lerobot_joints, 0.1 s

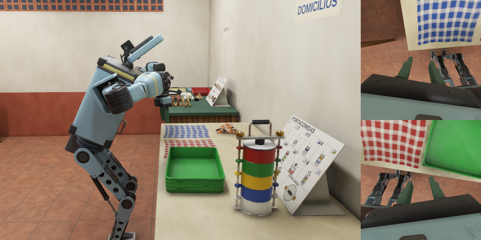R joints 142 84 -97 142 103 -96 40, 316 -328 217, 8 3 -100, 33 -94 0, 42. L joints 123 82 -77 142 103 -98 41, 322 322 220, 9 -3 -100, -35 -94 -1, 42. Torso joints 410. Base. Camera 264 -1730 580, 9 96 -25, 100 -9 0
{"right_j1.pos": 142.0, "right_j2.pos": 83.8, "right_j3.pos": -97.1, "right_j4.pos": 142.3, "right_j5.pos": 103.4, "right_j6.pos": -95.5, "right_j7.pos": 39.7, "right_grip.pos": 38, "left_j1.pos": 123.0, "left_j2.pos": 81.9, "left_j3.pos": -76.9, "left_j4.pos": 141.9, "left_j5.pos": 102.6, "left_j6.pos": -97.6, "left_j7.pos": 40.8, "left_grip.pos": 38, "t1.pos": 410.5, "forward.pos": 0.0, "left.pos": 0.0, "turn_left.pos": 0.0}

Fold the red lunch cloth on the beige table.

{"right_j1.pos": 140.2, "right_j2.pos": 82.7, "right_j3.pos": -97.6, "right_j4.pos": 142.1, "right_j5.pos": 102.2, "right_j6.pos": -94.2, "right_j7.pos": 33.9, "right_grip.pos": 37, "left_j1.pos": 121.1, "left_j2.pos": 74.6, "left_j3.pos": -77.3, "left_j4.pos": 142.9, "left_j5.pos": 101.3, "left_j6.pos": -96.4, "left_j7.pos": 41.9, "left_grip.pos": 36, "t1.pos": 410.5, "forward.pos": 0.0, "left.pos": 0.1, "turn_left.pos": 0.0}
